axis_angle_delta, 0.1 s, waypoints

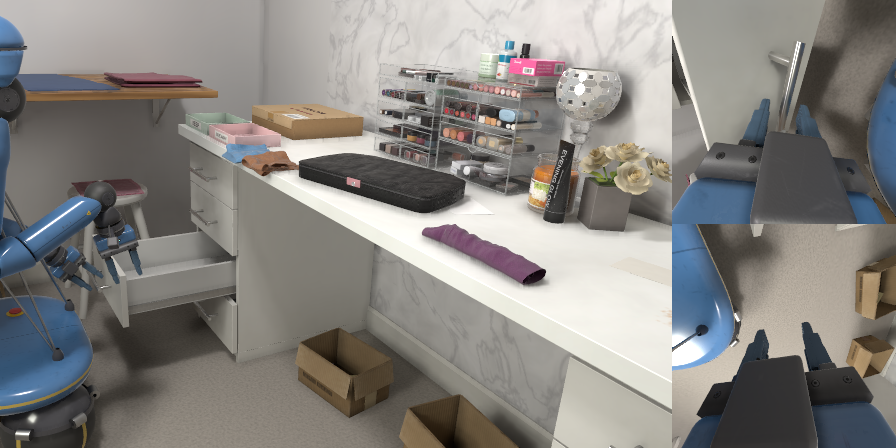R 337 -138 461, 23 0 -97, 97 -1 23, 50. L 309 194 310, 71 0 -71, -71 0 -71, 40. Base. Camera 1 -1637 1126, 52 79 -32, 85 -53 6

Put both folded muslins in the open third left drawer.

right position: 2.4 -1.2 1.6; rotation: -0.04 1.00 -0.04 0.3
left position: -2.5 0.0 2.6; rotation: 0.70 -0.19 0.69 0.4; gripper: 4.5
base: 0.0 0.0 0.0
